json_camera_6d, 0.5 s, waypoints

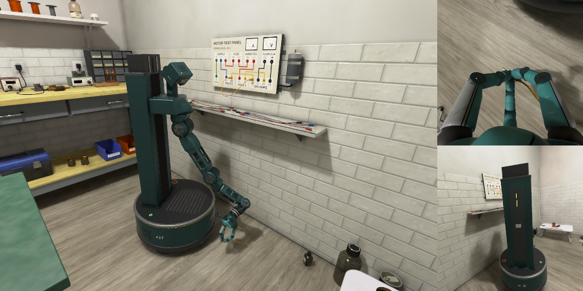R 26 559 1332, -36 93 4, 66 23 72, 3, tips 0 -6 148, 10 6 150, -10 6 150. Base. Camera 1133, 1 -93 -37
{"arm": {"position": [0.026, 0.559, 1.332], "rotation": [-0.659, -0.283, 0.697, 0.659, 0.228, 0.717], "gripper": 0.003, "thumb": [0.000, -0.006, 0.148], "index": [0.010, 0.006, 0.150], "middle": [-0.010, 0.006, 0.150]}, "base": [0.000, 0.000, 0.000]}

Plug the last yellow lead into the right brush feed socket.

{"arm": {"position": [0.026, 0.608, 1.351], "rotation": [-0.659, -0.283, 0.696, 0.659, 0.228, 0.717], "gripper": 0.000, "thumb": [0.000, 0.000, 0.144], "index": [-0.004, -0.002, 0.141], "middle": [0.005, -0.003, 0.141]}, "base": [0.000, 0.000, 0.000]}
